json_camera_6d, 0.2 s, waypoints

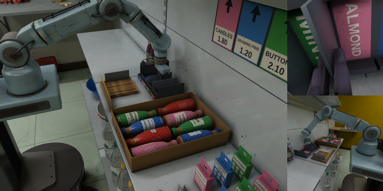R 87 -98 1230, 1 84 54, -34 -51 79, 7. Camera 641, -1 -84 -54
{"arm": {"position": [0.087, -0.098, 1.230], "rotation": [-0.941, 0.190, -0.281, -0.339, -0.506, 0.793], "gripper": 0.007}}

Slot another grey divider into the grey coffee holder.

{"arm": {"position": [0.087, -0.098, 1.231], "rotation": [-0.941, 0.191, -0.280, -0.339, -0.503, 0.795], "gripper": 0.014}}
